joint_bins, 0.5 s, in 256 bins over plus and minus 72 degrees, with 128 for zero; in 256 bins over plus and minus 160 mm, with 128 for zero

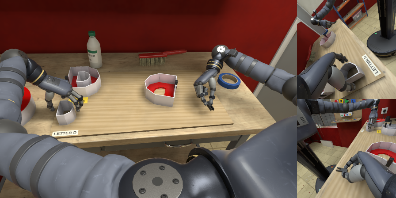R joints 63 37 -63 75 123 -100 -34, 447 -154 77, -71 1 -71, 2 100 0, 1, tips 15 36 125, 16 59 125, 6 44 68, -10 41 61, -21 40 55. L joints 73 51 -67 53 112 -97 -97, 563 394 62, 0 0 -100, 16 99 0, 79, tips 15 -1 124, 24 -93 125, 6 -97 125, -10 -40 66, -21 -39 60. Torso joints 709. Base. Camera -5 281 587, 69 -27 -67, -31 -95 6

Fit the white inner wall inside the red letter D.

138 135 133 147 110 150 131 0 128 128 128 128 128 128 128 128 128 128 128 128 128 128 128 126 128 128 127 128 129 127 153 128 121 128 128 136 128 128 135 128 128 128 128 128 128 128 128 128 128 128
